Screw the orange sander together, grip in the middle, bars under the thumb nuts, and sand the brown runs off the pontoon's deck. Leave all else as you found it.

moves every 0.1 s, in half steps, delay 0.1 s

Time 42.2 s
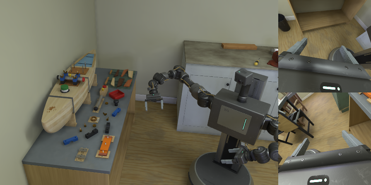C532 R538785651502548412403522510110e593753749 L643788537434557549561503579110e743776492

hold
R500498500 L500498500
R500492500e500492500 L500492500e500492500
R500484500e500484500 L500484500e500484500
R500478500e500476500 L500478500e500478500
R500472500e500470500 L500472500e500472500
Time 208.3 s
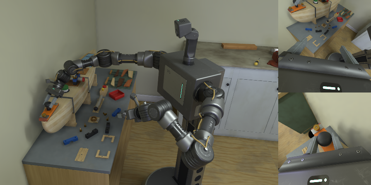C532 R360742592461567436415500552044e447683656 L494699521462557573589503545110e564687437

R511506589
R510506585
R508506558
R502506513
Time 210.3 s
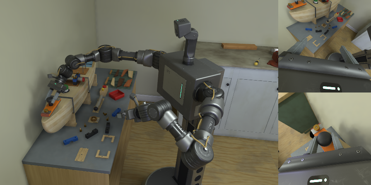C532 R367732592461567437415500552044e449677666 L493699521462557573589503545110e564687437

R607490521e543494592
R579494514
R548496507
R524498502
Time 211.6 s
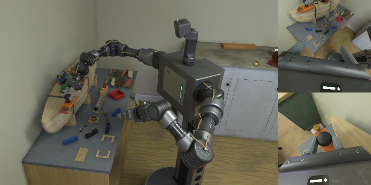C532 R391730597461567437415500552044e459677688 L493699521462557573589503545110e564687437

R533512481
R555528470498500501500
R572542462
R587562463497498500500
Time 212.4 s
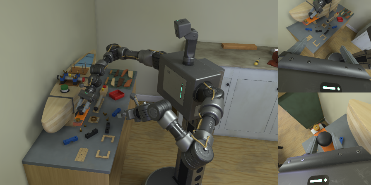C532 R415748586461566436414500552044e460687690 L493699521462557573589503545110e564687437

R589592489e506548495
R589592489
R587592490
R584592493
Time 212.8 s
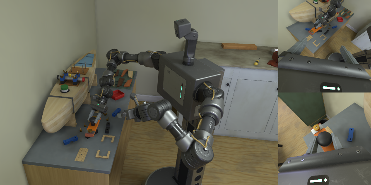C532 R433767584461566436414500552044e462697689 L493699521462557573589503545110e564687437

R574586493
R554574495
R535564497
R519556499e510538483
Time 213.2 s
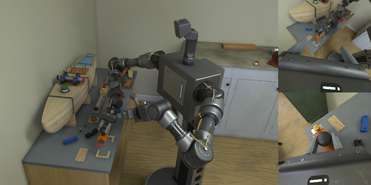C532 R448786583462566436414500552044e465712686 L493699521462557573589503545110e564687437

R510556500e507532482
R506546501e507526485
R503532500e505520489
R501518502
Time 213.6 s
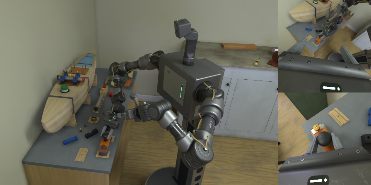C532 R451798582462566435414501552044e467719683 L493699521462557573589503545110e564687437

R500508500
hold
hold
hold
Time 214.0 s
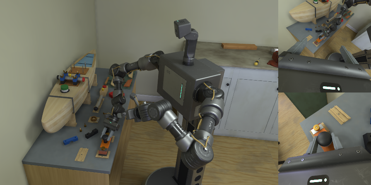C532 R451800582462566436414501551044e468721682 L493699521462557573589503545110e564687437

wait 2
R498504501
R498510501498502501500
R498514501
R501514502
R501514502
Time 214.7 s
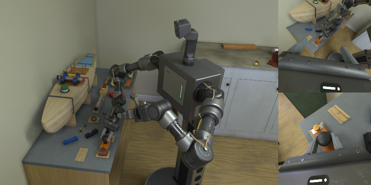C532 R451803582461566435415501552044e468722681 L493699521462557573589503545110e564687437

R501514502
R502508499
hold
R501500502500500500500
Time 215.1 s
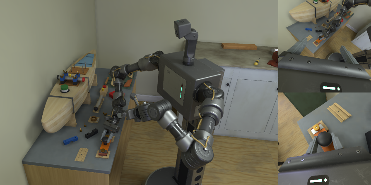C532 R451805582461566436415500552044e469724680 L493699521462557573589503545110e564687437

R501498502
R500500500500500500528
hold
hold
R501500502
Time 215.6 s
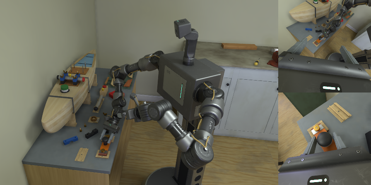C532 R451805582461566436415500552062e469724680 L493699521462557573589503545110e564687437

R501498502
R505488506
R507474512
R511456519
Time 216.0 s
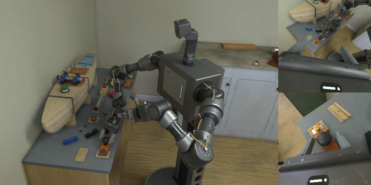C532 R451805583461566436415500552072e469724681 L493699521462557573589503545110e564687437

R514442522502500499538
R516430525503500498500
R516424525505500496500
R515424524506500495500
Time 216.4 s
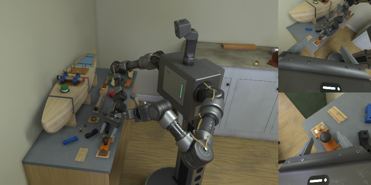C532 R454793587461567437415500552086e469716688 L493699521462557573589503545110e564688437

R513432521509500496500e488440521
R509448516508500497500
R504466509505500496500
R504484505
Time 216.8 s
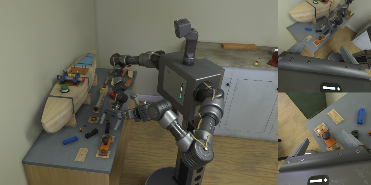C532 R456779592463571440415500552110e467705693 L493699521462557573589503545110e564687437

hold
hold
hold
hold
hold
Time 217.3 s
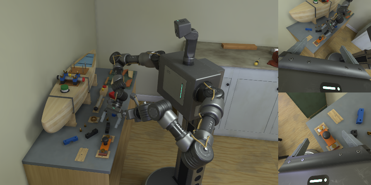C532 R457777592464572441415500552110e467703694 L493699521462557573589503545110e564687437

R497500500
hold
hold
hold
hold
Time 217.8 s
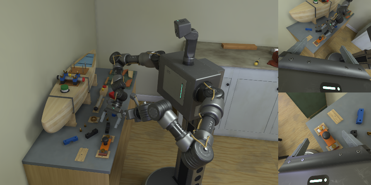C532 R456777592464572441415500552110e467703694 L493699521462557573589503545110e564687437

hold
hold
hold
hold
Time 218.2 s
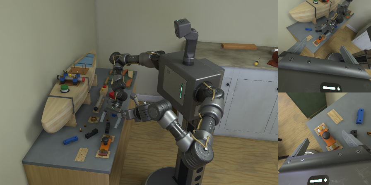C532 R457777592464572441415500552110e467703694 L493699521462557573589503545110e564687437

hold
hold
hold
hold
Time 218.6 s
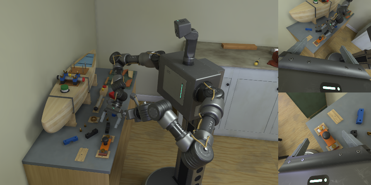C532 R457777592464572441415500552110e467703694 L493699521462557573589503545110e564687437

done
